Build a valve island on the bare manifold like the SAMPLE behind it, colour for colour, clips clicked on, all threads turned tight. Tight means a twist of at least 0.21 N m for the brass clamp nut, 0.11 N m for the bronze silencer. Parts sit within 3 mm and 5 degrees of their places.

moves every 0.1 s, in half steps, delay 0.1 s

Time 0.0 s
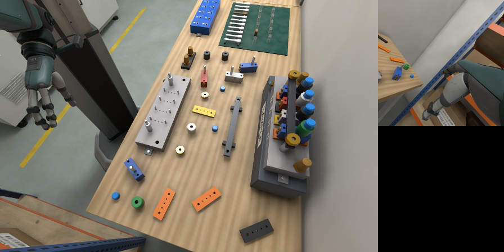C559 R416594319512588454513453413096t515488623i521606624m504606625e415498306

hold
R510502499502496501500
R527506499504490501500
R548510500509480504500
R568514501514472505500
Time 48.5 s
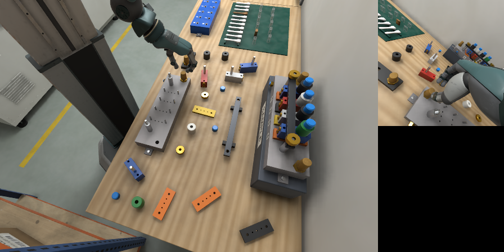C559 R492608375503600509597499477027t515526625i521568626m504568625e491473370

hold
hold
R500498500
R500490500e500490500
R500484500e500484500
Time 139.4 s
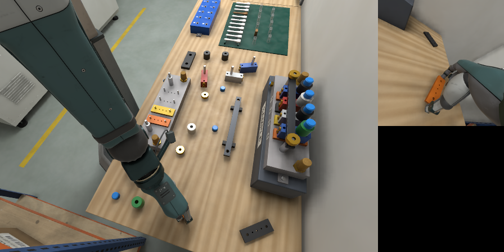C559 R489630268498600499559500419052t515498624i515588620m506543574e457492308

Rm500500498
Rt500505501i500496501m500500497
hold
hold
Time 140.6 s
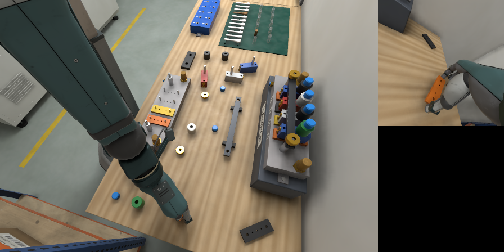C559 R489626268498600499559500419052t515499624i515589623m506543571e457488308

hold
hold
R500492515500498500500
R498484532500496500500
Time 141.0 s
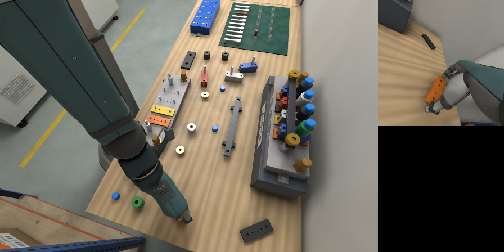C559 R489626269498600499560500420052t515499624i515589623m506543571e457488309

R494474551500494500500
R494468565500494500500
R494460574500492500500
R495458578500492500500
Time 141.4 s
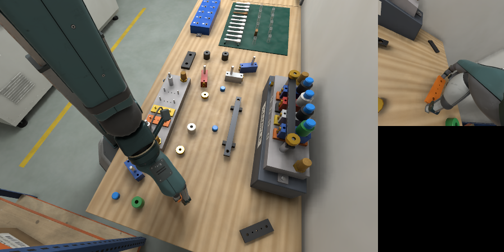C559 R488619281498600498563500423052t515499624i515589623m506543571e460479312

R493458580502490500500
R496460581502490500500
R494466584500488500500
R495474586500488500500
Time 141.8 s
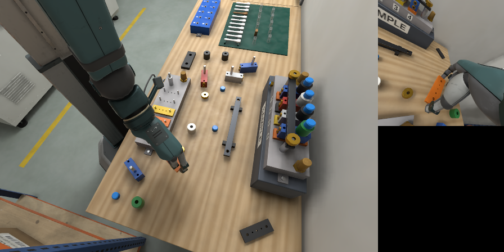C559 R486611298499600498569499428052t515499624i515589623m506543571e464470317

R493488588502486500500
R496500590502484500500
R494508590502484500500
R494508590502482500500
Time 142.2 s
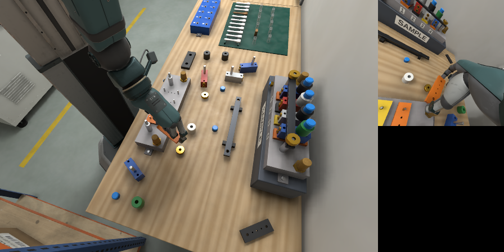C559 R484610316499600498576500436052t515499625i515589623m506543571e471470324

R494508592500480500500
R494508592500478500500
R494506592502478500500
R492506593502478500500
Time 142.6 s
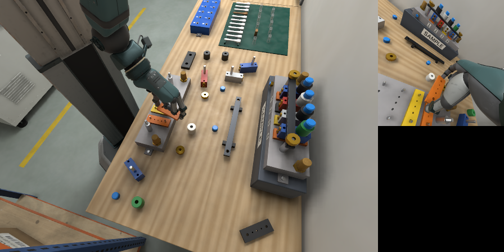C559 R483611337500600498586500450052t515499624i515589623m506543571e479474333

R494506592502476500500
R494508592502474500500
R494508584500474500500
R494512574500476500500
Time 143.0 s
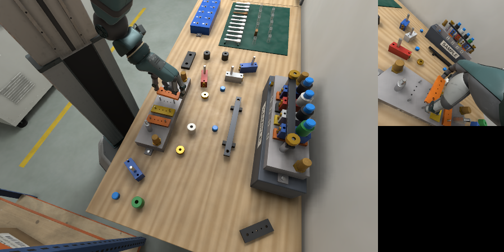C559 R481613355500600498594500466052t515499625i515589623m506543571e487480347

R498518548502484500500
R500524525502492500500
R501516510
R499506504
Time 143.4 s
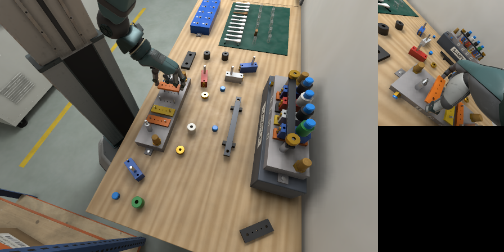C559 R481616360500600499596500471052t515499625i515589623m506543571e490485353

hold
hold
hold
R504502499500500502500
R506506500503500505500
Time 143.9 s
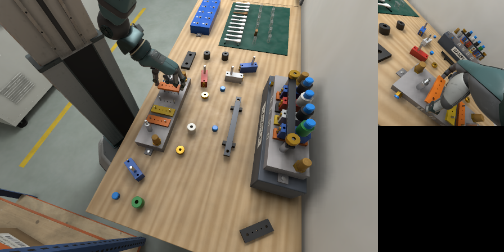C559 R481617360500600499596500471052t515499624i515589623m506543571e490485353

R504508501
R504508499503500503500
R500510500
R500510500
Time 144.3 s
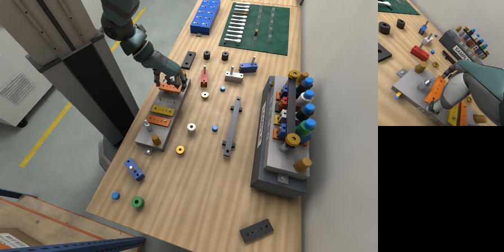C559 R482619360497600501596503471052t515499625i515589623m506543571e490485354

R500506500500500500500
hold
hold
hold
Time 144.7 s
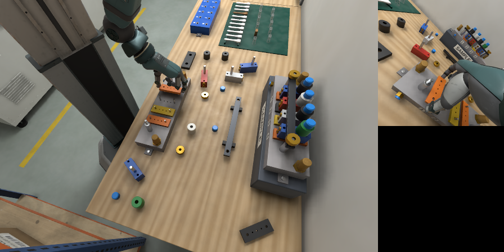C559 R482619360497600501596503471052t515499625i515589623m506543571e490485354

hold
R500508500
R500516500
R500518500
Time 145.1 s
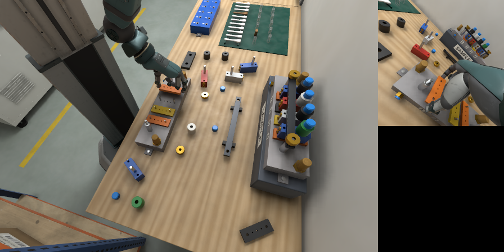C559 R482620360497600501596503471052t515499625i515589623m506543571e490487354

R500516500
R500510500
hold
hold
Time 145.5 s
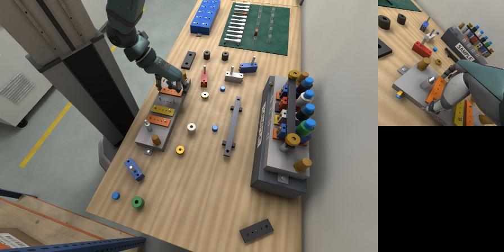C559 R482623360497600501596503471052t515499624i514589622m506543571e490489354

Rt500502500i500498500
Rt500499500i500499500
Rt500498500i500502503
Rt500496500i500504503
Rt500492499i500513502m500500501
Rt500494499i501514499m500500502
Rt501499500i502512497m500500502
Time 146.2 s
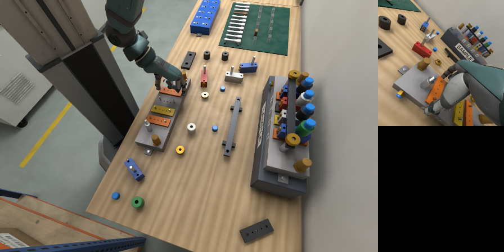C559 R482623360497600501596503471064t515492624i514599626m506543572e490489354

Ri501501500m500500502
Rt500501501i500501500
hold
R500488500
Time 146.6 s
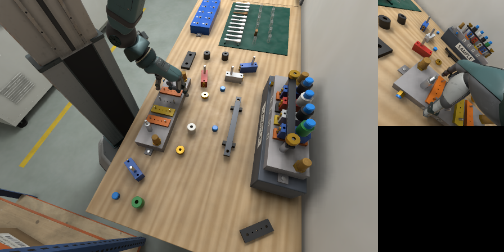C559 R482623360497600501596503471065t515492624i515602625m506543574e490489354

R500468500i500499500
R510458481500506500500
R524464447500516500500
R535478417500522502500i500501500
